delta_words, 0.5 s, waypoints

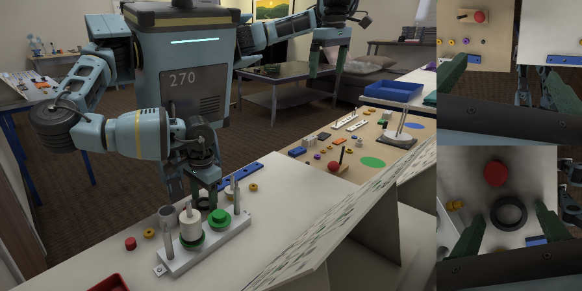R -58 447 554, 0 100 0, -66 0 75, 70. L 326 148 781, 0 100 0, -86 0 -51, 110. Base. Camera 462, -2 45 90, 100 4 0

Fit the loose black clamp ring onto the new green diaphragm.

R right 0 close 31 L right 0 B500500500
